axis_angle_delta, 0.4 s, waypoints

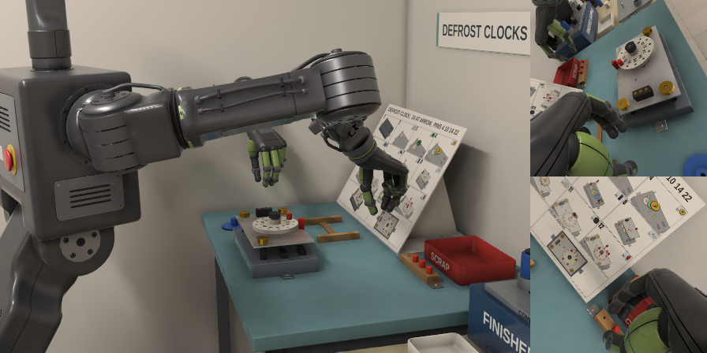R 603 -159 127, 5 1 -100, 100 -3 5, 19, tips 15 30 124, 24 64 126, 6 64 125, -10 40 66, -21 40 59. L 559 193 126, 0 0 -100, 8 100 0, 35, tips 15 -22 125, 24 -72 125, 7 -72 125, -10 -40 66, -21 -39 60. Base. Camera -305 -1091 514, 54 80 -24, 82 -57 -3

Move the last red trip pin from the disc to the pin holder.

right position: -6.3 9.1 -0.1; rotation: -0.03 0.06 1.00 24.7; gripper: 2.0; thumb: 0.0 -0.1 0.0; index: 0.0 0.1 0.0; middle: 0.0 0.0 0.0; ring: 0.0 0.0 0.0; little: 0.0 -0.1 0.1
left position: 0.0 0.0 0.0; gripper: 3.6; thumb: 0.0 0.0 0.0; index: 0.0 0.0 0.0; middle: 0.0 0.0 0.0; ring: 0.0 0.0 0.0; little: 0.0 0.0 0.0
base: 0.0 0.0 0.0
